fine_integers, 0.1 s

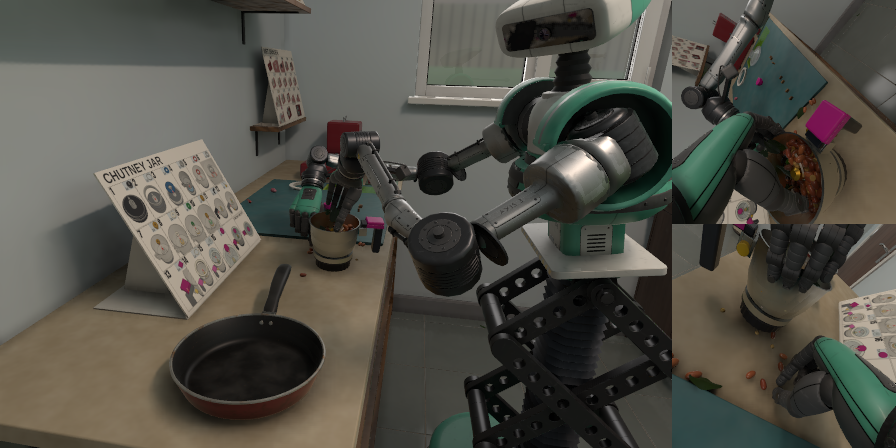R 581 -145 818, 0 0 -100, 3 100 0, 0, tips 15 38 124, 16 56 126, 6 44 74, -10 40 66, -21 39 59. L 492 -39 914, 30 2 -95, -4 100 1, 84, tips 15 2 125, 21 -96 125, 4 -96 125, -12 -97 122, -28 -96 107. Base. Camera 342 967 1244, 15 -94 -32, -99 -17 3
58119,-14477,81825,-536,-31410,-22,0,1481,3790,12404,1641,5594,12562,641,4356,7450,-1024,4022,6569,-2119,3905,5942,49154,-3906,91418,-490,28318,204,8354,1478,242,12454,2102,-9589,12527,406,-9635,12533,-1234,-9688,12155,-2762,-9615,10651,0,0,0

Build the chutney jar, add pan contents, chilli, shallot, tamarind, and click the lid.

58117,-14455,81832,-536,-31411,-16,0,1454,3707,12406,1639,5583,12561,642,4357,7461,-1028,4011,6571,-2080,3903,5936,49149,-3840,91405,-492,28319,212,8149,1475,265,12449,2106,-9528,12527,470,-9275,12569,-1227,-9670,12157,-2800,-9704,10593,-1,-4,-4
